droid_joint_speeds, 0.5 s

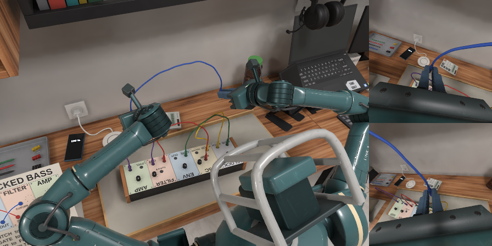R joints 131 42 -86 115 -97 68 58, 468 -69 355, 78 36 -50, 42 -91 0, 8. L joints 144 50 -101 116 -99 89 73, 470 225 347, 80 17 -58, 20 -98 -1, 8. Torso joints 191. Base. Camera -144 270 919, 66 -22 -71, -32 -95 0

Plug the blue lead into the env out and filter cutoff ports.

[-0.02, 0.00, -0.01, -0.01, 0.00, -0.01, -0.01, 1.00, -0.02, -0.02, -0.01, -0.02, -0.01, -0.01, 0.00, 1.00, 0.000, -0.168, 0.071, 0.008]
